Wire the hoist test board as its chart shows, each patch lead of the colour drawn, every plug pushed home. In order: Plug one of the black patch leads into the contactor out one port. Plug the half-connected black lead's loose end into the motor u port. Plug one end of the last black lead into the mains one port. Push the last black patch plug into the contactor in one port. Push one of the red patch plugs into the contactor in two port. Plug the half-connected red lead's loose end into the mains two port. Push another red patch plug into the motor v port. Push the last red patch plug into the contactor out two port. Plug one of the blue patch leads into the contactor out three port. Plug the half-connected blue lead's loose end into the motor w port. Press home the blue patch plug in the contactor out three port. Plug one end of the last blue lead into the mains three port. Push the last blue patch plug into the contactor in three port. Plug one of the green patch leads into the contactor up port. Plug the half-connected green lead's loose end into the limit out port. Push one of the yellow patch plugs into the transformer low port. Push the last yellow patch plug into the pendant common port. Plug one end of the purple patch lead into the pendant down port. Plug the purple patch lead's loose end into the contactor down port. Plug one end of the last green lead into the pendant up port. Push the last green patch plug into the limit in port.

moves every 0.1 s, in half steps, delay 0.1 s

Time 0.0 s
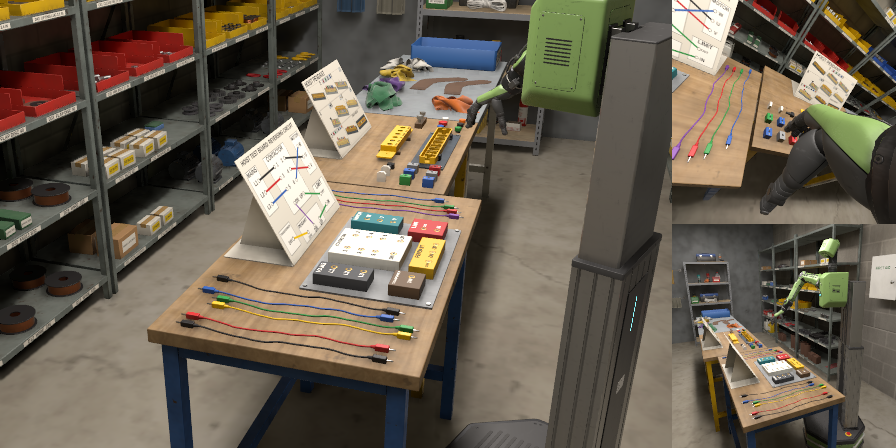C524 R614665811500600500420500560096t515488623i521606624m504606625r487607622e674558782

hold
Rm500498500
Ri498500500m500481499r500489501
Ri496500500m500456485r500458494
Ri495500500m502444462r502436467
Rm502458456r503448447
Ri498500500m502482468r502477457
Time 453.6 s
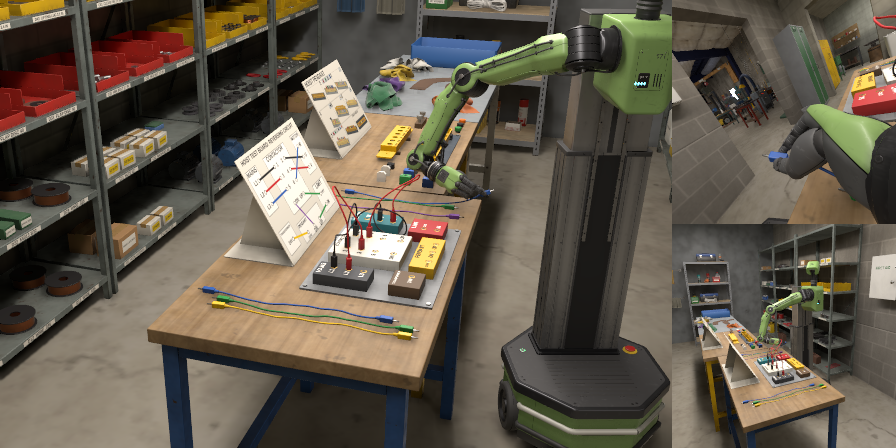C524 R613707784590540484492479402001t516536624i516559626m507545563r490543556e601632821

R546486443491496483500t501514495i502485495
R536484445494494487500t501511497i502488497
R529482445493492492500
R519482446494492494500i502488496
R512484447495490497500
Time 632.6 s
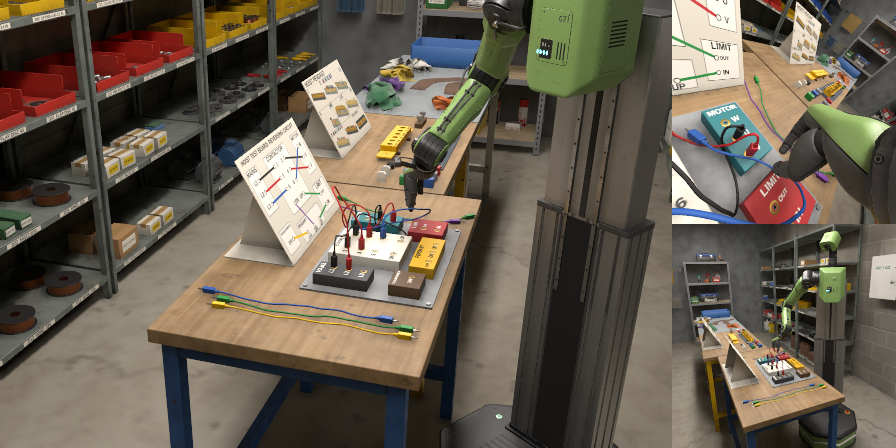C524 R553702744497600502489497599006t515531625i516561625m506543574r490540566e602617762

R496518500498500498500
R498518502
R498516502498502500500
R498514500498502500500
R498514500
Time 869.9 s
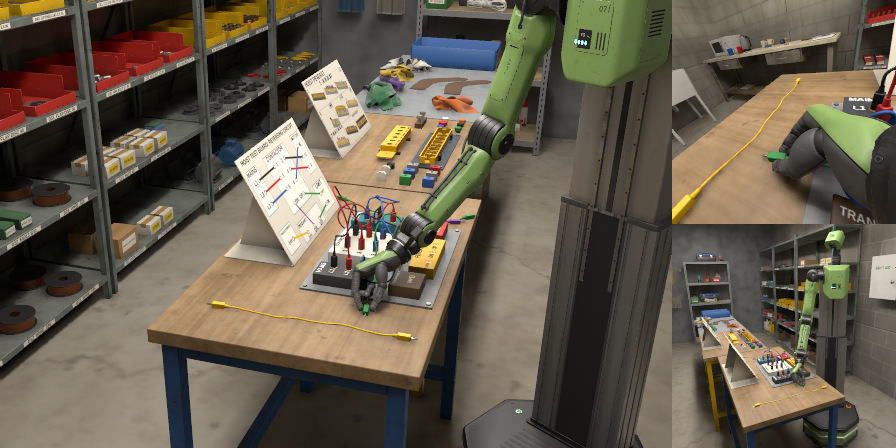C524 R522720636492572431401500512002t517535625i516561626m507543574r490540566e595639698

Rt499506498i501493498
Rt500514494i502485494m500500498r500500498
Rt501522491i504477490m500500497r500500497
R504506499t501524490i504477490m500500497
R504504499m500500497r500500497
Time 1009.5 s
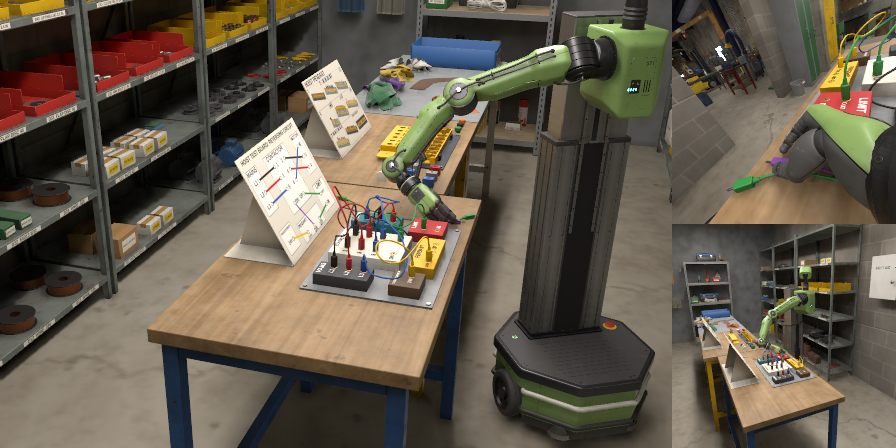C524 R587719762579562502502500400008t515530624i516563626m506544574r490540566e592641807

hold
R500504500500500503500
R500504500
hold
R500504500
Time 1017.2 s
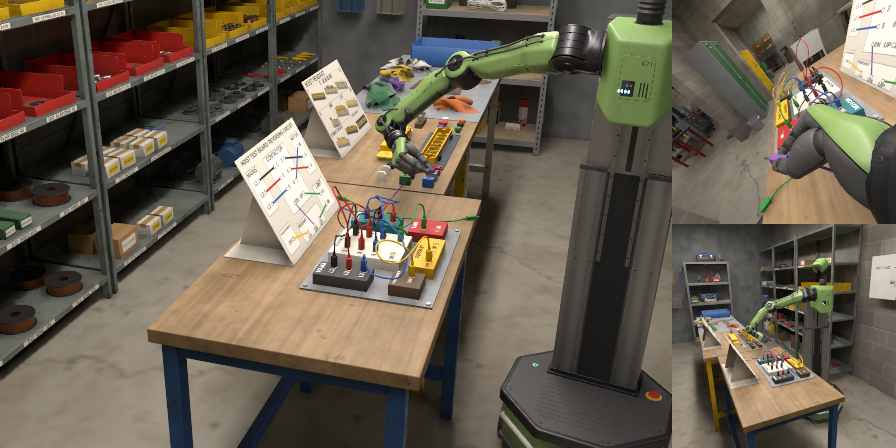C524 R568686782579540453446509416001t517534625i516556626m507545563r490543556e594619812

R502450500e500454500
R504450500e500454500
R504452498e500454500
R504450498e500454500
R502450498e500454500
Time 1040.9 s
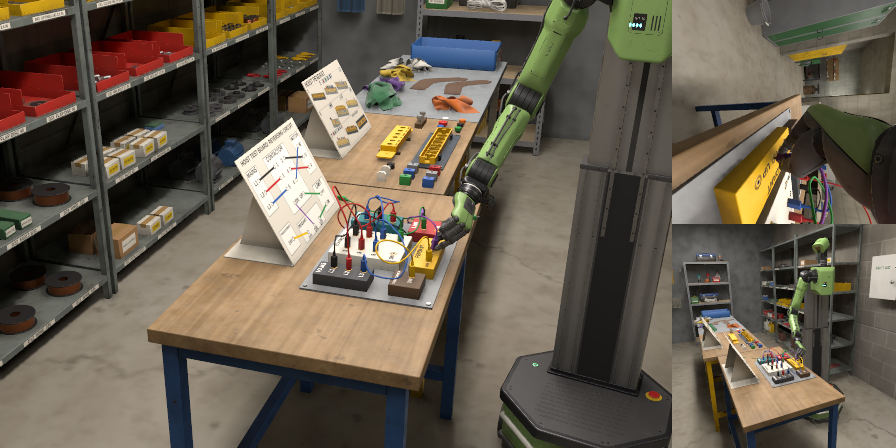C524 R568709697430571491510497401000t508540623i515560627m507545563r490543556e632636778

R494502512504500500500
R496506512
R498512514t508530485i508462481
R502518518504502498500
R503524522506502496500
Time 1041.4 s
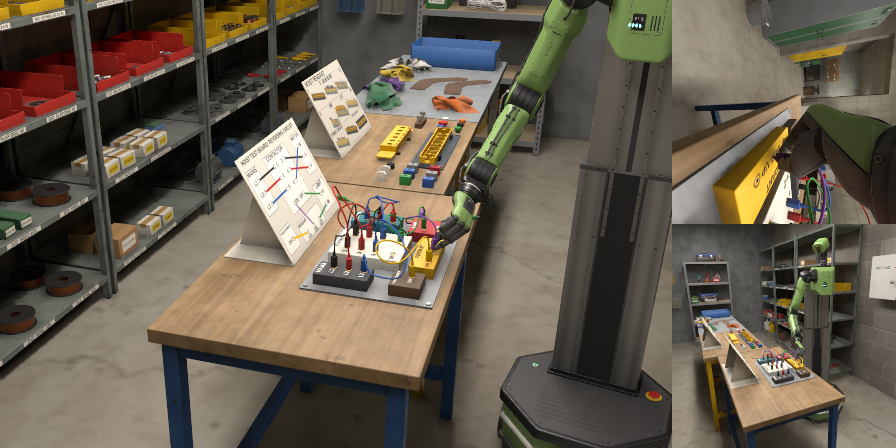C524 R568709698429570490511497401000t509540623i515561627m507545563r490543556e632636779

R501526522
R500528520508504496500
R499528522
hold
hold
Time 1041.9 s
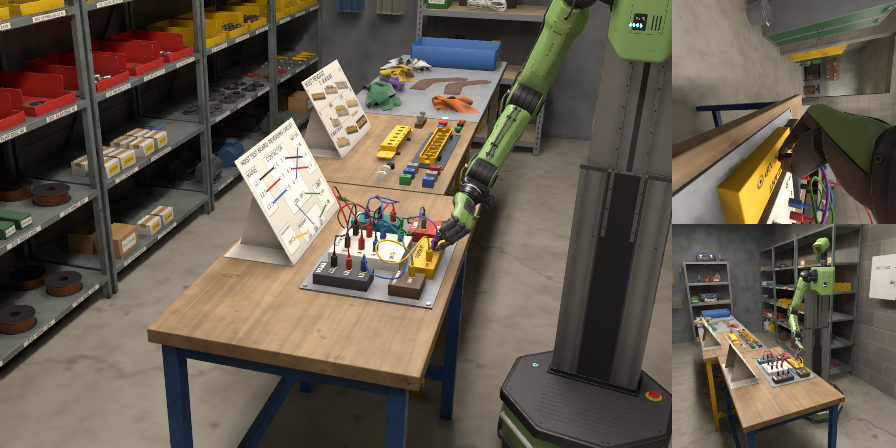C524 R568709698430571491510497401000t506541622i515562627m507545563r490543556e632636778

R498512512504502498500
R494500504502500500500t510522491i506469487
R494498504500500500500t503508498i502489497
Rt499500500i500501500
Rt499499499i500503500
R496502502t499498499i499503499
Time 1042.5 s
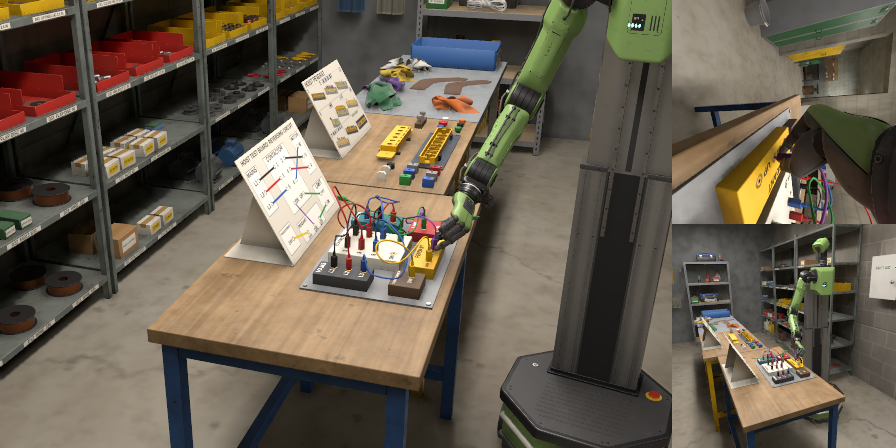C524 R568709698430571490510497401000t506539623i515564628m507545563r490543556e632636779

Rt499496499i499503499
R498500498t504489501i500505498m500499505r500498504
Rt506490502i500504498m500499504r500497506
Rt507493502i500500499m500499508r500498508
Rt505497501i500498500m500500505
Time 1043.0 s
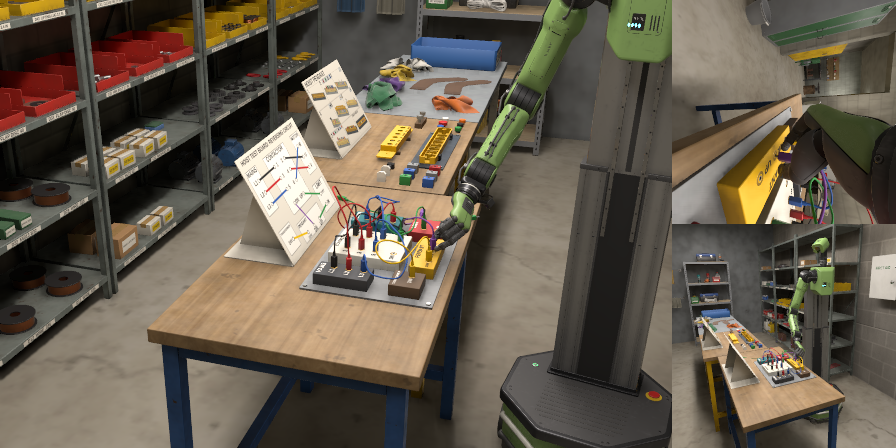C524 R568709698430571491510497401013t510529624i515569625m507544566r490540560e632636779

Rt503499500i500497500r500500504
Rm500500502
Rt501500500m500500502r500500502
hold
Rm499500502
R502498500502500500500
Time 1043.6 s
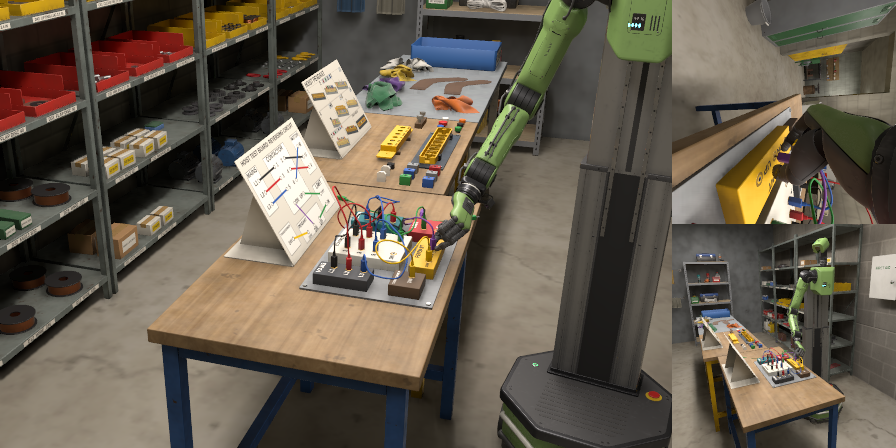C524 R568709698430571491510497401013t514528624i515567625m507544572r490540566e632636779

Rm500500502
R502498498
Rm500500501
R500498498
R500496500
R502496500
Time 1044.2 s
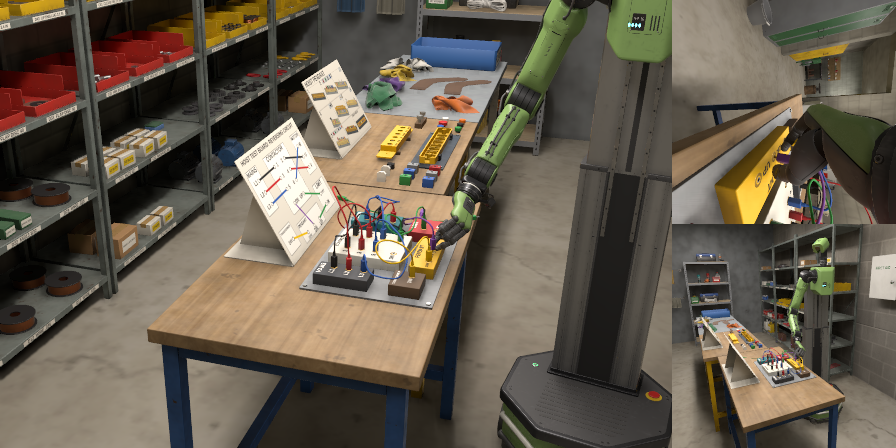C524 R568709698430571491510498401012t514528624i515567625m506543574r490540566e632636779

R502498500
R502498498
R502498498502500500500
R502498498
R502496498
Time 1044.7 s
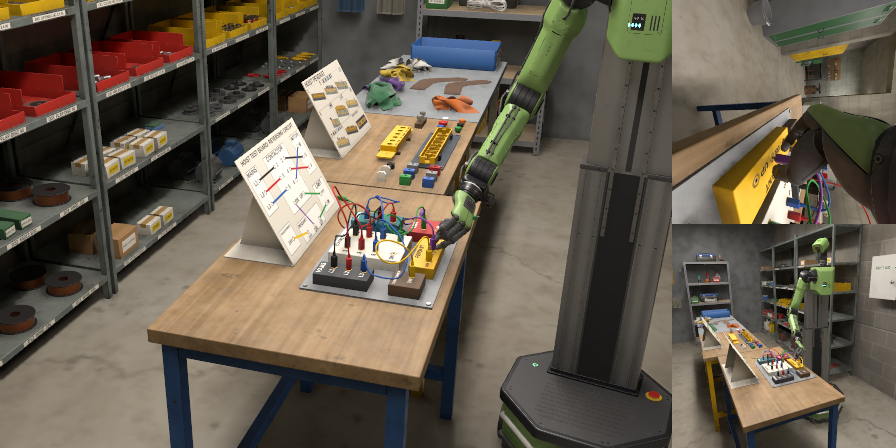C524 R568708698430571492510499401012t514528624i515567625m506543574r490540566e632636779

hold
R502498500
R502498500
R502496500502498502500
hold
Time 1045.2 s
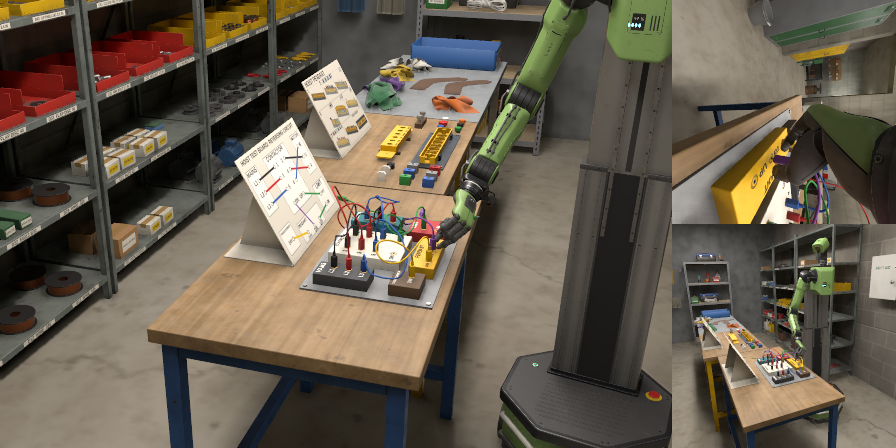C524 R569707698430571492511499401012t514528624i515567625m506543574r490540566e632636779

R502498498
hold
R502498498
R502498500
hold
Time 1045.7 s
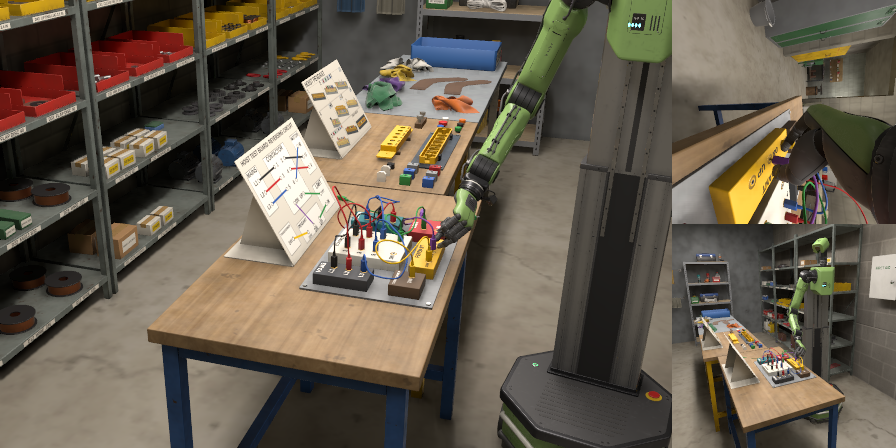C524 R569707697430571492511500401012t514528624i515567625m506543574r490540566e633636780

hold
hold
R502498500
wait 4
R498500500
hold
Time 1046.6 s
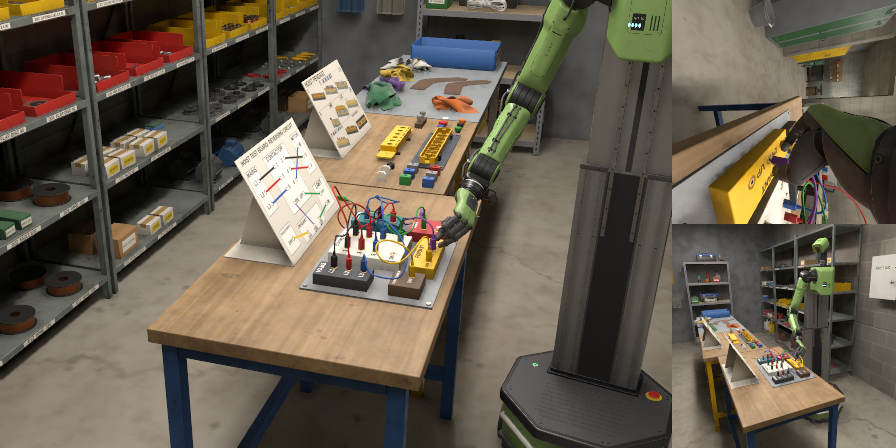C524 R569706697430571492512500401012t514528624i515567625m506543574r490540566e633636780

R498500498
hold
hold
R498500500
hold
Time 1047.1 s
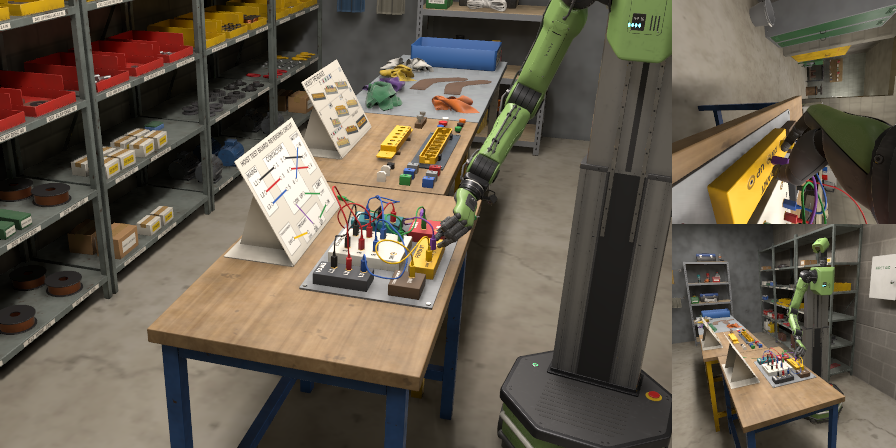C524 R569706697430570492511500401012t514528624i515567625m506543574r490540566e632636779

R496500498
R496500498500502500500
R496500498
hold
R496500500
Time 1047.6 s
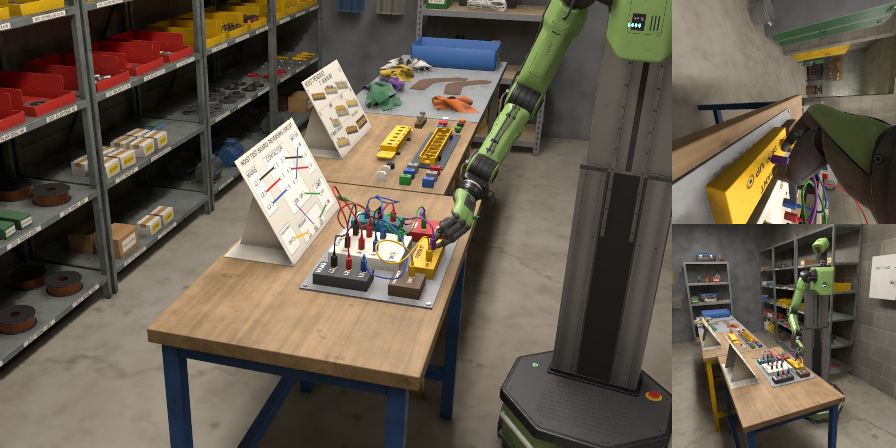C524 R568706697430571492511500401012t514528624i515567625m506543574r490540566e632636779

R496500500
R496500498
R496500498
R496500498500502500500
hold
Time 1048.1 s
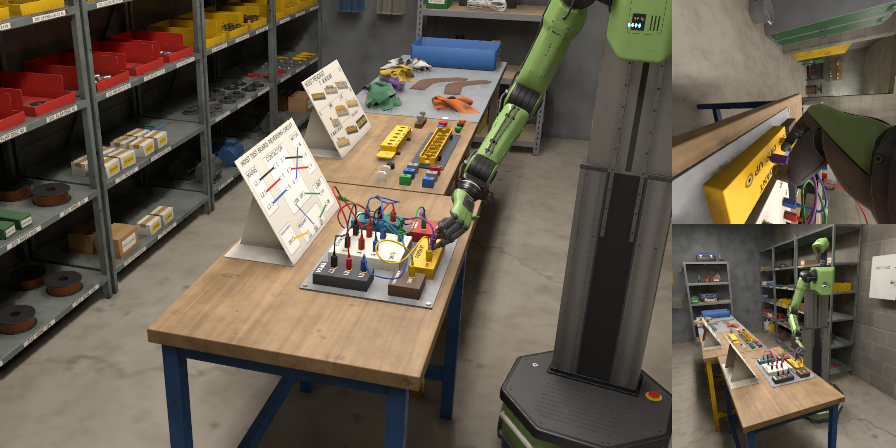C524 R567707697430571493510500401012t514528624i515567625m506543574r490540566e631636778

R498500500
R496500500
R496500498
hold
R498500498
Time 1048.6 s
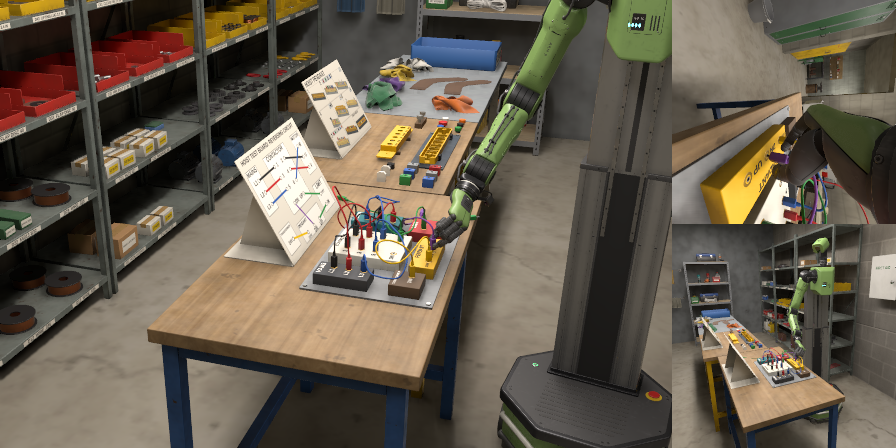C524 R566707696429571493510500400012t514528624i515567625m506543574r490540566e631636778

hold
R498500500
R498500500
hold
hold
R500500500502502498500
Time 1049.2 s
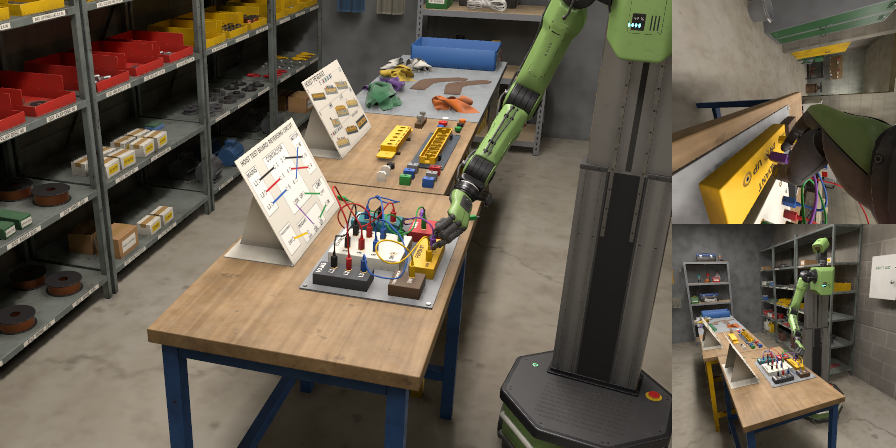C524 R566707696429570493509500400012t514528624i515567625m506543574r490540566e631636777

Rt500504500i500496500
R500500498500500500500i500495500
Rt500504500
R500500500t501504500i501495500
Rt501504500i501495500
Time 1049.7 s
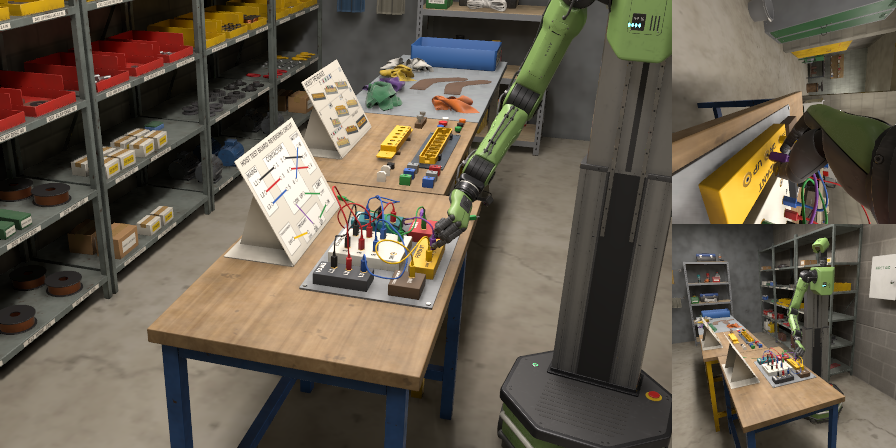C524 R565707696430571494509500400006t515532624i515562625m506543574r490540566e630636777

Rt500504500i500495500
Rt500499500i500498500
Rt501508497i501492497m500500499r500500499
Rt502516494i503484493m500500497r500500497
Rt503523491i504479491
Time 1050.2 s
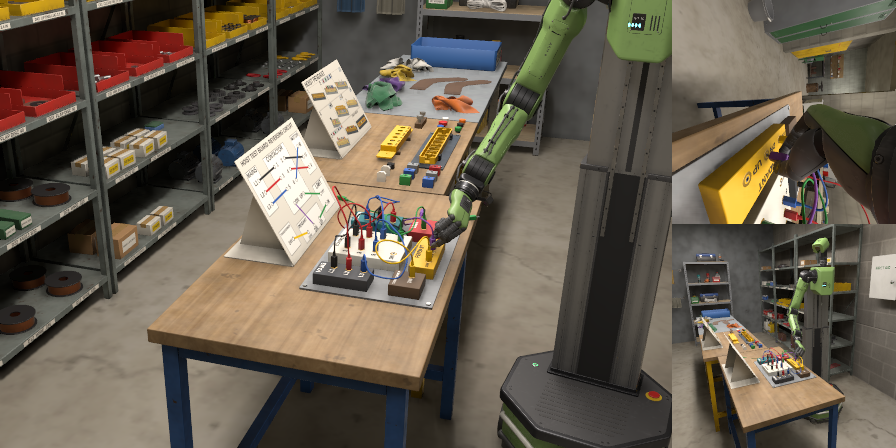C524 R565707696430571494509500400002t515534624i516558625m506543574r490540566e630636777

Rt502521492m500500497r500500497
R502498500m500500497r500500497
R506498500i501479491m500500497
Rm500500497r500500497
hold
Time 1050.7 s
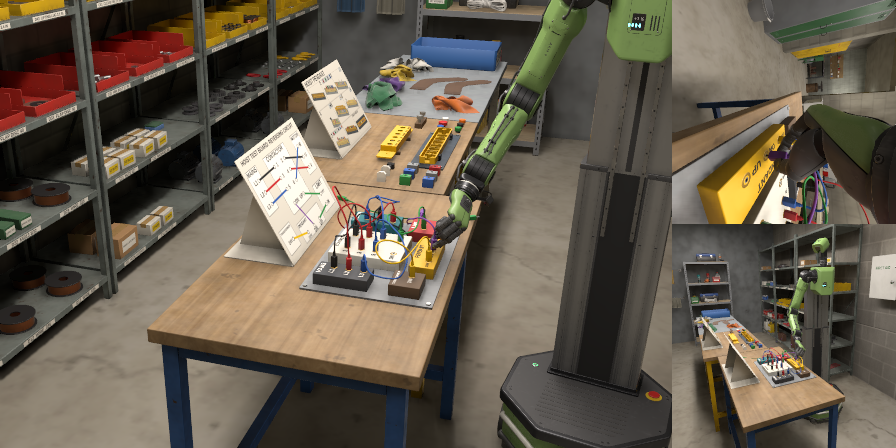C524 R566707696430571494509500400000t516536623i517558625m506544569r490540561e631636777

Rm500500497r500501497
R502498500
hold
Rm500500497r500501498
Rt502523490i504476488
R502498502498500500500t503527488i505472486m500501498r500501499
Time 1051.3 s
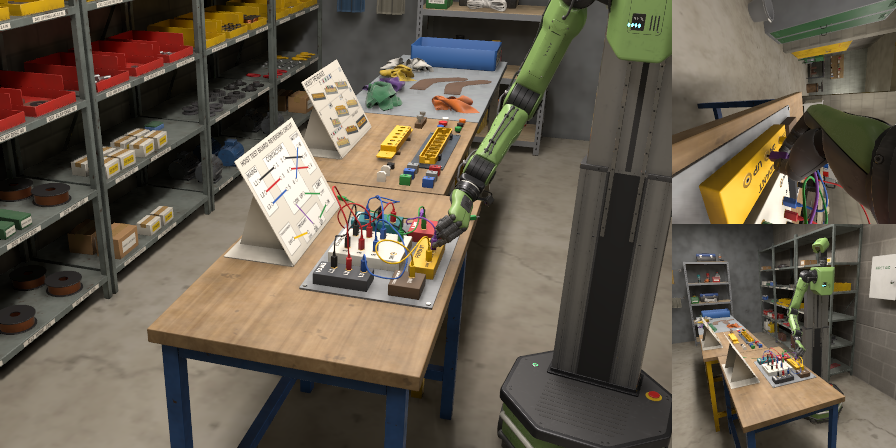C524 R566707696430571494509500400000t516536623i516558625m506544564r490542557e631636777

R500500504496500500500i505471485r500501499
R502504504t503528487i504470484m500501499
R504506504500502498500
R504510506
R502512506
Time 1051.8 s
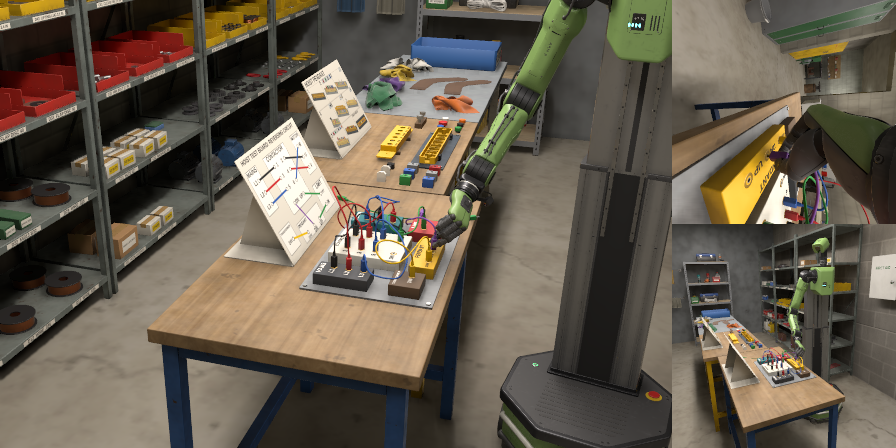C524 R566707696430571493509498400000t515537623i516558625m506545563r490543556e631636777

hold
hold
hold
R500502506t505527488i505471485
R498496506502500500500t505526489i505472486
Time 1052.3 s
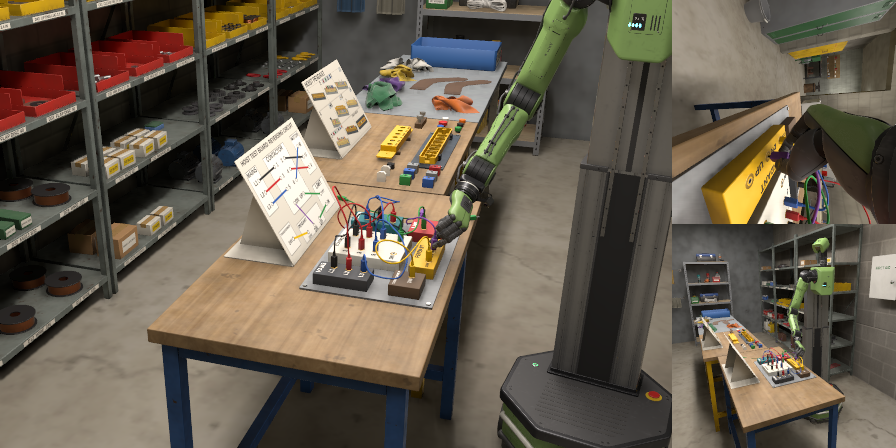C524 R566707697430571492509498400000t514537623i516558625m506545562r490543556e631636777

R498496504
Rt504525489i505473487
R500500502t503524490
hold
R500502502t502524490i505474488
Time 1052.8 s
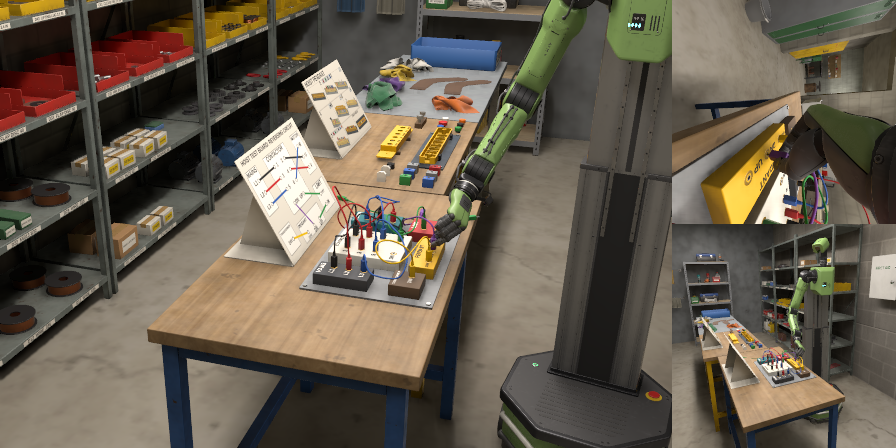C524 R565707697430571493509498400000t517536624i516558625m506545562r490543556e630636778

R502504504
R504506504
R504506506
R502508504t501523491
R500510504502502498500
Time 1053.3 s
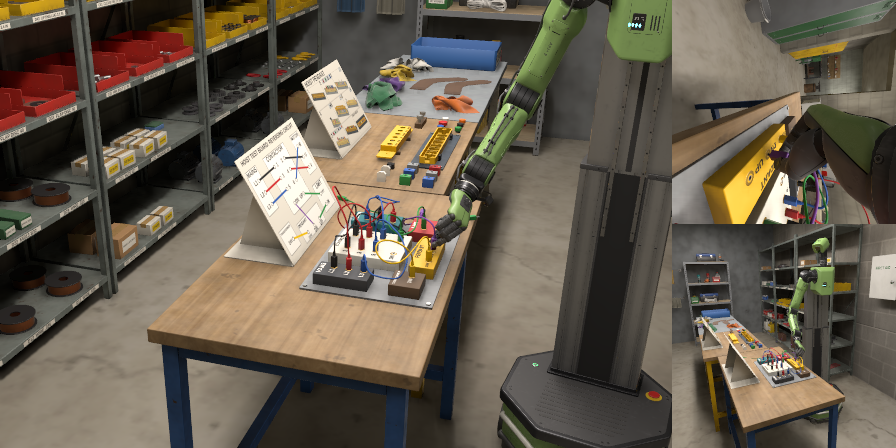C524 R566707697430571492509498400000t516537623i516559625m506545562r490543556e630636778

Rt502522491
hold
hold
hold
hold
hold
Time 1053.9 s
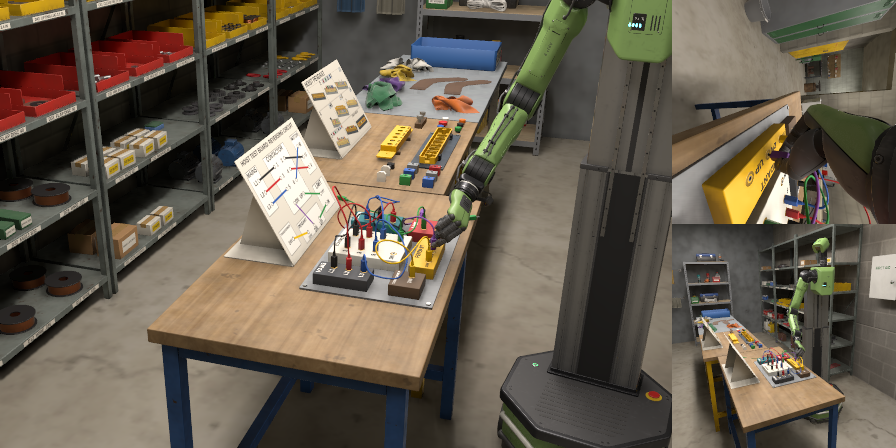C524 R566707697430571493508498400000t515537624i516559625m506545562r490543556e630636778

hold
hold
R502502504502500500500
R504496502
R502496502500500500500
hold
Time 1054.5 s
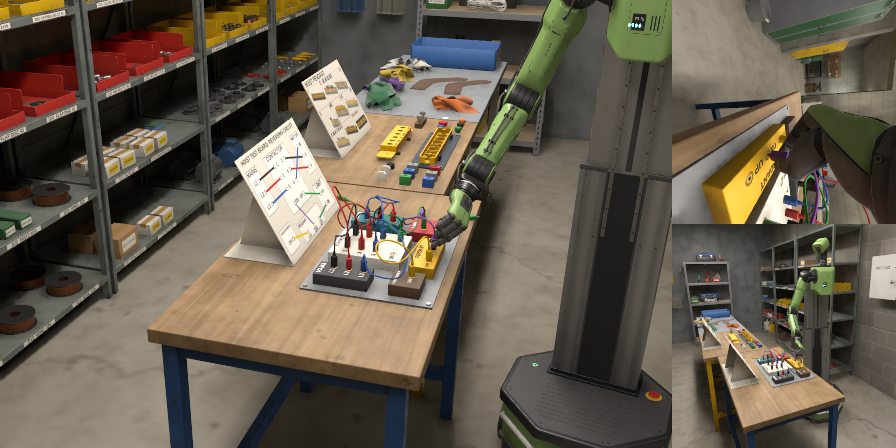C524 R566707697430571493509499400000t516537624i516559625m506545562r490543556e631636778

R502500500
R500500500
R502502502
R502504504
R506504504502500500500
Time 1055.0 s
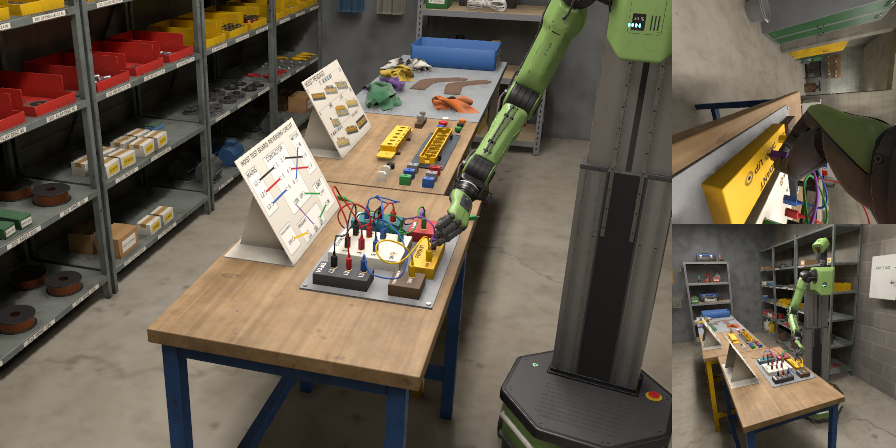C524 R566707697430571492509498400000t516537624i516559625m506545562r490543556e631636778

R506506506
R504508506
R502508506
R502508504
hold
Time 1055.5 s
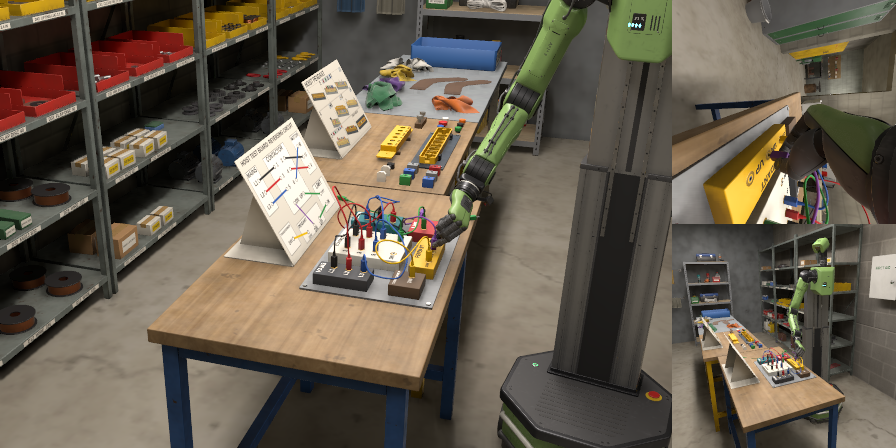C524 R566707697430571492509498400000t515537624i516559625m506545562r490543556e631636778

hold
hold
R502508506
Rt503524490i506470485
R504506506t503526488i506468483
